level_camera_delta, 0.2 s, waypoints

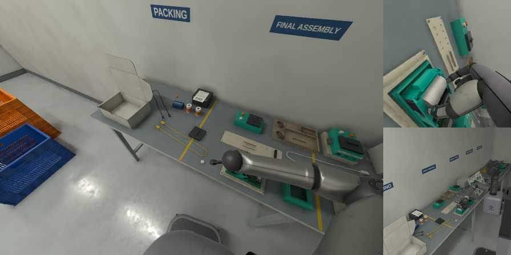R 224 562 247, 31 94 -17, 47 0 88, 35, tips 13 6 105, 12 69 105, 5 38 53, -8 36 47. Base. Camera 621, 0 77 64, 100 0 0

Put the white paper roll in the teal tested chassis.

R500500500501499501484t500512499i501489499m500499500r500500500 B500500500
